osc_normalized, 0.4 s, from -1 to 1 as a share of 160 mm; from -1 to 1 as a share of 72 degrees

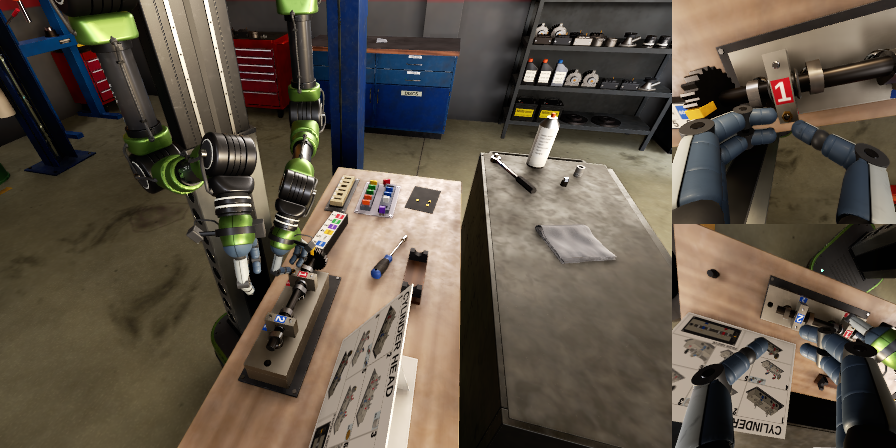R 448 -221 1109, 0 0 -100, -82 57 0, 35, tips 0 -27 146, 12 25 147, -12 25 147. L 330 -52 928, -1 7 -100, 23 -97 -7, 14, tips 0 16 129, 12 -15 131, -12 -15 131. Base. Camera 907 -402 1599, -59 52 -62, 68 73 -2

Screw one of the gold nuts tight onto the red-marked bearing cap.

[0.001, 0.000, 0.000, 0.000, 0.000, 0.000, 0.45, 0.000, 0.000, 0.000, 0.000, 0.000, 0.000, 0.000, 0.000, 0.000, 0.003, -0.009, -0.043, -0.014, -0.004, 0.136, 0.78, 0.000, 0.000, 0.000, 0.000, 0.000, 0.000, 0.000, 0.000, 0.000, 0.000, 0.000, 0.000]
